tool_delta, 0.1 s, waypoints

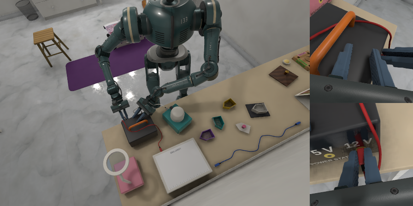R -238 917 423, 33 62 -71, -91 0 -42, 11. L -160 857 401, -65 50 -57, -66 0 75, 29. Base. Camera 962, -5 86 51, 100 6 0

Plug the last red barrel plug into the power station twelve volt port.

R500499500500501500515 L490499505499497500501 B500500500
